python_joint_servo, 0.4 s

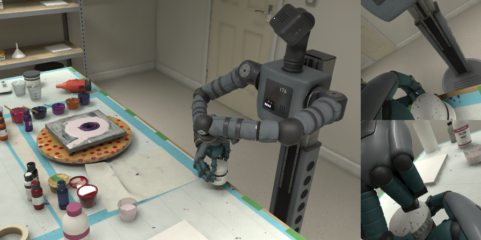R joints 23 52 -53 117 65 -21 55, 383 0 67, -15 87 -47, 99 17 -1, 52, tips 18 13 125, 23 79 125, 5 80 125, -10 43 56, -22 42 51. L joints 90 13 -95 70 128 -93 -104, 383 -2 113, 0 -1 -100, 94 33 0, 58, tips 20 -9 124, 23 -83 126, 6 -82 125, -10 -43 56, -22 -42 51. Torso joints 692. Camera 1196 814 873, -54 -70 -46, -80 60 4
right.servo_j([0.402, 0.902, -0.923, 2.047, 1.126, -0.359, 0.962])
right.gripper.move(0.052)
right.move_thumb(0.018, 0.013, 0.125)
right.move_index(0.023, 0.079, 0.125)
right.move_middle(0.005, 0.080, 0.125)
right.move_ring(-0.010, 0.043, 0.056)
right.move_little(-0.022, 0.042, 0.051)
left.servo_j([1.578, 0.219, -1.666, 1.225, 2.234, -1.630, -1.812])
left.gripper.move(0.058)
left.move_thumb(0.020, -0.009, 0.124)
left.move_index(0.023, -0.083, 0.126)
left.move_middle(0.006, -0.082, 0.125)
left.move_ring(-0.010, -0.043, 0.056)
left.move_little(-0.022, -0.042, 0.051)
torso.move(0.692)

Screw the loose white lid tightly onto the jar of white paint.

right.servo_j([0.484, 0.922, -1.000, 2.011, 1.297, -0.331, 0.818])
right.gripper.move(0.037)
right.move_thumb(0.019, 0.058, 0.110)
right.move_index(0.022, 0.056, 0.120)
right.move_middle(0.005, 0.058, 0.119)
right.move_little(-0.021, 0.042, 0.051)
left.servo_j([1.602, 0.122, -1.717, 1.147, 2.226, -1.751, -2.037])
left.gripper.move(0.043)
left.move_thumb(0.013, -0.037, 0.120)
left.move_index(0.022, -0.069, 0.124)
left.move_middle(0.006, -0.074, 0.124)
left.move_little(-0.021, -0.041, 0.051)
